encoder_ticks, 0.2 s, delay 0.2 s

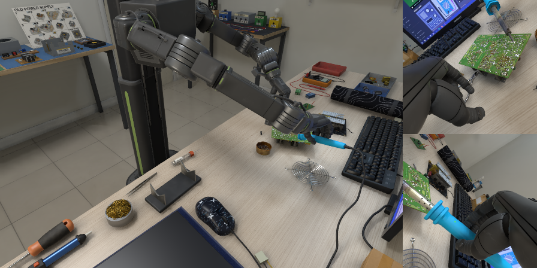R joints 90 25 -129 46 17 37 64, 712 -147 115, 39 25 -89, 31 87 38, 16, tips 13 23 104, 17 51 106, 3 51 105, -10 51 103, -23 47 92. L joints 52 35 -65 105 37 -65 50, 544 60 81, 0 -14 -99, -95 29 -4, 14, tips 13 -21 105, 13 -58 105, 5 -37 62, -8 -33 56, -18 -32 50. Torso joints 669. Base. Camera 689 -849 553, -39 72 -57, 88 48 -1
3071,2334,580,2575,2245,2465,2778,16,13,23,104,17,51,106,3,51,105,-10,51,103,-23,47,92,2641,2451,1308,3241,2474,1312,2614,14,13,-21,105,13,-58,105,5,-37,62,-8,-33,56,-18,-32,50,669,0,0,2048

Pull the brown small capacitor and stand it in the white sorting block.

3071,2335,581,2576,2245,2465,2777,1,11,37,100,17,43,102,3,48,103,-10,50,102,-23,48,92,2714,2340,1241,3163,2474,1255,2532,14,12,-20,105,12,-58,105,5,-37,63,-8,-33,56,-18,-32,50,670,0,0,2048
